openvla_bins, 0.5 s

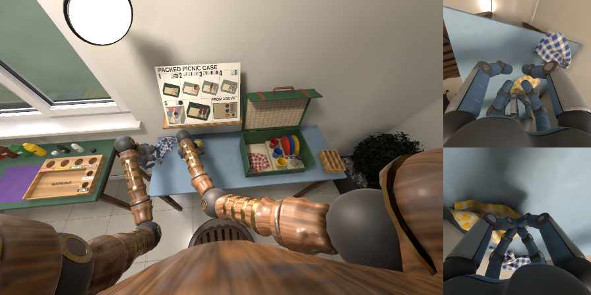R -225 64 1077, -4 44 90, -90 37 -22, 4, tips 0 -12 174, 11 -2 174, -2 12 175, -10 0 173. L -430 81 957, 8 34 94, -90 -38 22, 35, tips 0 28 179, 27 0 178, 0 -27 179, -27 0 179. Base. Camera 1006, 0 -54 -84

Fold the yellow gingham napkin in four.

129 128 127 128 128 129 12 128 127 132 139 128 134 128 138 134 124 128 135 129 128 128 128 127 126 47 128 128 128 128 128 128 128 128 128 128 128 128 128 128 128
